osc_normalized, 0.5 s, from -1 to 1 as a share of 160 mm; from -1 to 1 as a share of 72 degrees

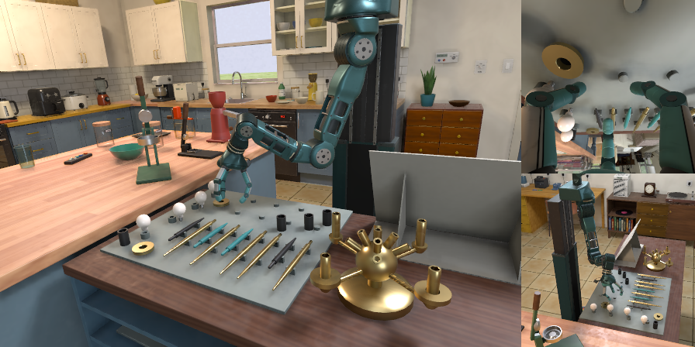R 374 -326 67, 37 0 -93, 50 84 20, 75, tips 0 -46 152, 40 23 153, -40 23 152. Base. Camera 1202 289 481, -82 -48 -31, -49 87 -6

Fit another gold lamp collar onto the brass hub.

[-0.241, -0.348, -0.062, -0.032, 0.260, 0.189, -0.03, 0.000, 0.000, 0.000, 0.000, 0.000, 0.000, 0.000, 0.000, 0.000, 0.000, 0.000, 0.000]
